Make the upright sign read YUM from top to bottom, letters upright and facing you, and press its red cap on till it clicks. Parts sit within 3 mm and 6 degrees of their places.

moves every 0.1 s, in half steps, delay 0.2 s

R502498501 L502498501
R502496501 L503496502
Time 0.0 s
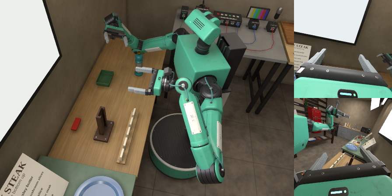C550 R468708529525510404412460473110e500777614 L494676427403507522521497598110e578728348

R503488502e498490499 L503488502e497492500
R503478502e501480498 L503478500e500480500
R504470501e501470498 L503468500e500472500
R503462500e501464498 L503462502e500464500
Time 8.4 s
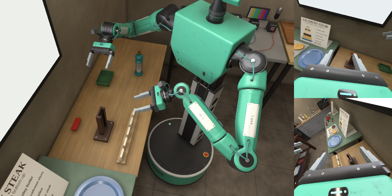C550 R446705473473551419414525545110e490725593 L498708416409541494495503600066e609718358

R482548534515532487500 L507580563499508492500e494548538
R482548534515532487500 L510580563502508491500
R483548532515532487500 L510580563502506491500
R485546533517530485500 L508580562500506493500
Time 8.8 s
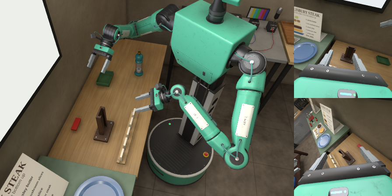C550 R441718482460564435433527569110e493726593 L499729432412547499500503600066e608728366

R485546533517530485500 L508580562500506493500
R485546533517532488500 L508580562499508492500
R486546535517532488500 L510580560499508492500
R486548535515532487500 L508580562502506491500e502536544
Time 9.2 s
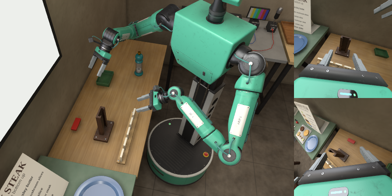C550 R437727488455575451451525583110e493727592 L500744444415552503505503600066e607737375

R486546535515532487500 L508580562502506491500e500536546
R488546536517532485500 L510582566502508491500e497532543
R489544534515532487500 L508578562500508493500e496526542
R487546533515532487500 L510578560500506493500
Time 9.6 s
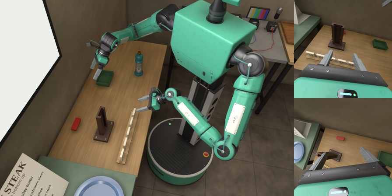C550 R433738495454584471475519595110e492729590 L501763457418557507510502599066e607744385

R487546533515530487500e479492491 L510580560499506492500
R489544534515530487500e465468506 L510580560500508490500
R489542534515530487500e457454510 L509580557502508491500
R491536528514526488500e460458507 L507572540500506493500
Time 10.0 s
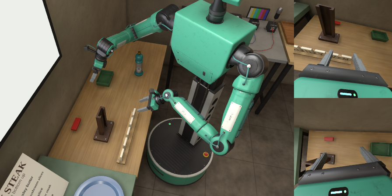C550 R430748503459591491499509600110e488727589 L503780470423562511515501599066e605750394

R496528522510522490500e468466506 L505560519501504496500
R499516514506514495500e478474503 L505538504
R501506508504506498500e485480503 L506522499500502497500
R502500504501502498500
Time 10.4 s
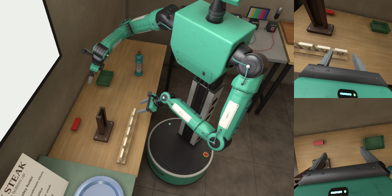C550 R428756508466594505516500599110e481719590 L503794476425565514518500598066e606752399

L502500501
R503498500
hold
hold
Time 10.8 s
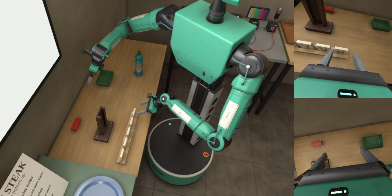C550 R428756508466594506517500599110e480718591 L503795476426566514519500598066e605752399

hold
hold
R506496499 L504498498
hold
R506496499
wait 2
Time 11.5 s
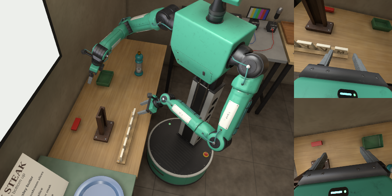C550 R428756508466594506517500599110e481718591 L504795476426566514519500598066e605752399

hold
L487518500
L473536499502500501500
L468540499
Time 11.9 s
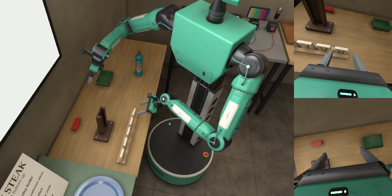C550 R428755508466594506517500599110e481718591 L503796476426566514519500598066e604752399

L472532501
L473526502
L476520505
L488512503
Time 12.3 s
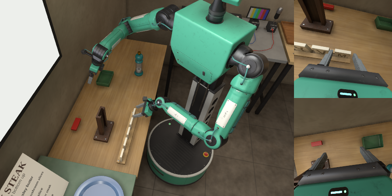C550 R428755508466594506517500599110e481718591 L496804476426566515519500598066e600752403

hold
hold
hold
L502498501500500500478
hold
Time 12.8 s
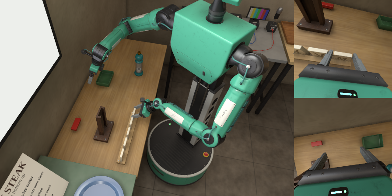C550 R428755508466594506517500599110e481718591 L494806476426566515519500598066e599753404

hold
hold
hold
hold
L503476500
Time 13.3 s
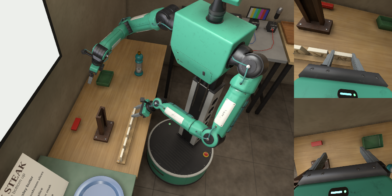C550 R428755508466594506517500599110e481718591 L493806476426566515519500598055e599753404

L501452498
L494430491
L486420482
L470416467e468472466
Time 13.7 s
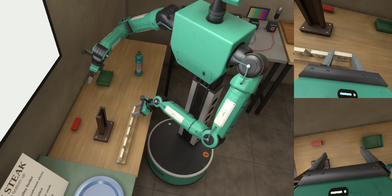C550 R428755508466594506517500599110e481718591 L493797476426566515519500598055e597751401

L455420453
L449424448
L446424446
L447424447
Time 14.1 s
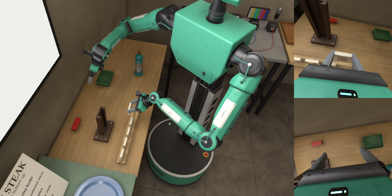C550 R428755508466594506517500599110e481718591 L484780467426566514519500598055e589743393

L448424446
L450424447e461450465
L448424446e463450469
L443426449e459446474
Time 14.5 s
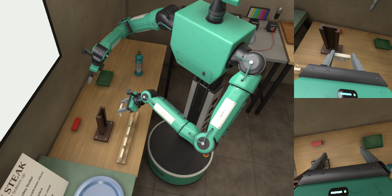C550 R428755508466594506517500599110e481718591 L472764455426566514519499598043e580732384

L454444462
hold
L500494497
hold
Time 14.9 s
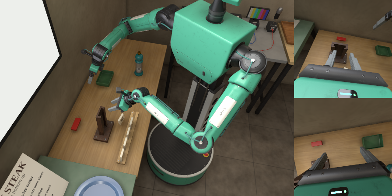C550 R428756508466594506517500599110e481718591 L462753447426566515519499598044e574724380

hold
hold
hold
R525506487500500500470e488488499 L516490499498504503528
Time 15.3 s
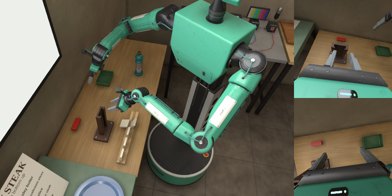C550 R428755508466594506517500599110e481718591 L463753447426566514519499598044e574724380

R551514473500500497500e486494492 L531482496497510508500
R572518459498502496500e486506482 L543474490496514509500
R586524450498502496500e488514473 L550470488494514511500
R591528446499502494500e480510467 L553466490493516512500
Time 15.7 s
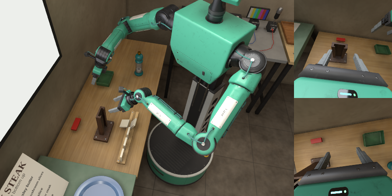C550 R437759503468595505517500598080e479717589 L468750446424563518525503597072e578723375

R590528451499502494500e476510462 L553468490493516512500
R590528451499500494500e480518457 L550468490495516514500
R592528449499500494500e480522450 L553468490495518514500
R592528449499502494500e477518445 L553468490494518511500
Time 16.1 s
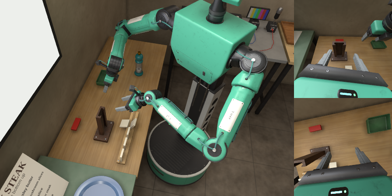C550 R459766490472596505518500598080e474720581 L480743444421556525537511592072e588720367

R591530446498502493500e475518438 L554466488494518511500
R585536444498502493500e475518433 L553466490493516512500
R578546444498502493500e477518427 L553468490493516512500e540458460
R558560444498500493500e489524432 L552468492493518512500e537442455
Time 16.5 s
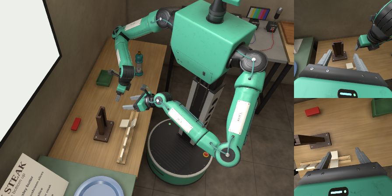C550 R477774478476597505520500598080e469724568 L491735441420550532547519586072e598714359

R538574444498500493500e509538439 L553468490495518514500e537432455
R518584446499502494500e522542449 L553468490494516511500e539432459
R505584451499502494500e523538457 L552470492494516511500e540442468
R499576459e519530465 L545472494494514511500e535446474
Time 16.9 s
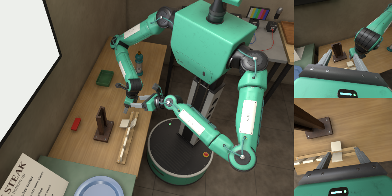C550 R484790466480598505521499598080e470731555 L502729439420545540555528579072e606701350

R497558470498500496500 L536480495497512508500e526452479
R499536482 L522486497498508503500e515466487
R500520490 L513492500498504503500e508482493
R500506497 L506496502
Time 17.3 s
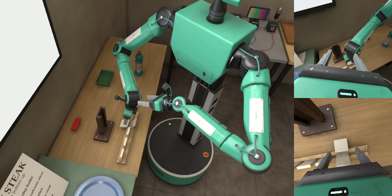C550 R483801460483598504521499598080e474736549 L508725438421542544559532574072e613692345

hold
hold
hold
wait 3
R500500503 L500498503
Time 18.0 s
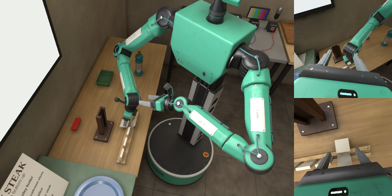C550 R483802460483598504521500598080e474737548 L508725438421541545559533574072e613691345

hold
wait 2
R492522501498502499500
R486546502
R489550502
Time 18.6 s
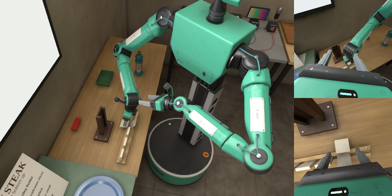C550 R483803460483598504521500598080e474737549 L508725438421541545559533574072e613691345

R492540501
R493532502
R496528502
R499518502
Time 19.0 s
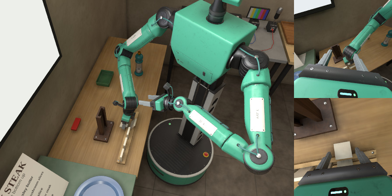C550 R480813460484599504522500598080e476739548 L508725438421541545559533574072e613691345

hold
hold
hold
R502498501500500500464
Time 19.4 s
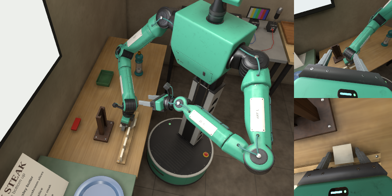C550 R479817460483599503522500598080e477739548 L508725438421541545559533574072e613691345

hold
hold
hold
hold
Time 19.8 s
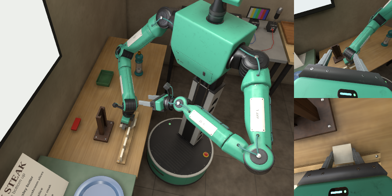C550 R479817460484599503522500598057e477739548 L508725438421541545559533574072e613691345

hold
R502478501
R502456501
R500436500
R501424498498502499500
R505420494492504491500
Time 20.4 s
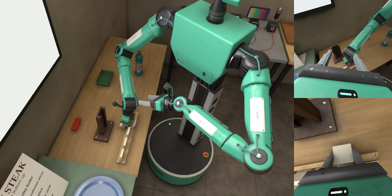C550 R480811460484599503522500598057e475737549 L508725438421541545559533574072e613691345

R507422490483506482500e479474524
R510422487477508477500e481472531
R511422486474510475500e486474535
R514422485474510475500e491476536
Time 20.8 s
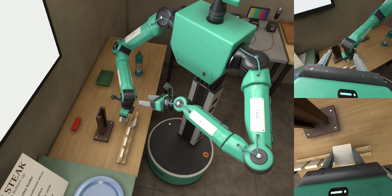C550 R480794459492600495526507596057e471732554 L508725438421541545559533574072e613691345

R513420483473508477500e492476534
R512420481473508477500
R512420484472510474500
R512420484472510474500
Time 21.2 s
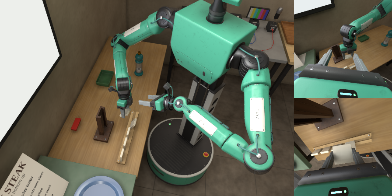C550 R483777455509597475534520592057e469727562 L508725438421541545559533574072e613691345

R511418483474510475500
R512420484474508475500
R512420484473508477500
R510430487477508480500
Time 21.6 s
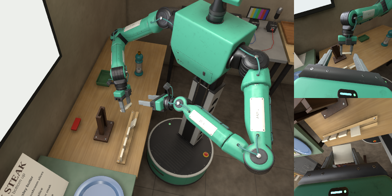C550 R485759451524587456546530584057e469723569 L508725438421541545559533574072e613691345

R507446490482506484500
R506464492488504489500
R504482495495502494500
R501492498
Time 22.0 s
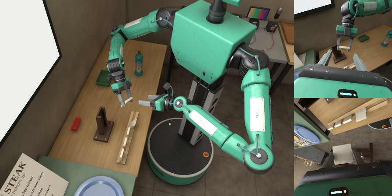C550 R486746449532575442555535576057e469721573 L508725438421541545559533574072e613691345

R502496501
hold
hold
hold
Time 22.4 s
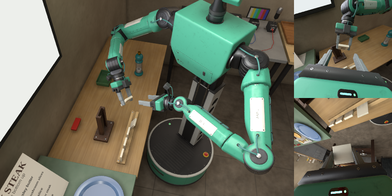C550 R486744448533573441556535575057e469721573 L508725438421541545559533574072e613691345

hold
R504500501505502494500 L501502506498500503500
R504498501511506486500 L497506508496498505500
R504498501517508481500 L496510509492496507500
R503498502523508477500 L494510511490496510500
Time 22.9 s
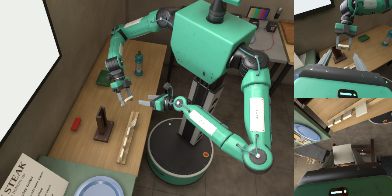C550 R487744448536574443559529575057e469721571 L508726439420541544558535574072e612694346

R503498502524510475500 L495510514490496510500
R504496501524510475500 L493512512490496510500
R506498502522510474500 L493512512490496510500
R506496502522512474500 L495510514490496510500
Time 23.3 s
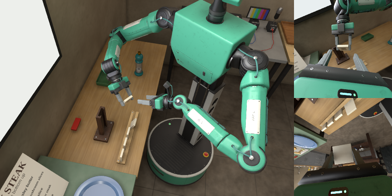C550 R487744449546575453567505574057e467722566 L506728441416538538553545572072e611702349

R506496502522510474500 L495510514490496510500
R504496501524510475500 L494510511490494510500
R504496501525510474500 L493512512490494510500
R504496501523510473500 L493512512490496510500e489526517
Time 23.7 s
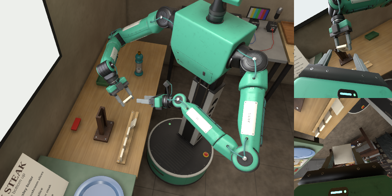C550 R488744449557572462572479567057e465723561 L504731444412535533547554570072e609709353

R504496501522510474500 L494510511490496510500e486518512
R504496501524510475500 L495510514490496510500e485518513
R504494501524510475500 L495510514490496510500e488522516
R504494501522510474500 L496510512492496511500e493524520
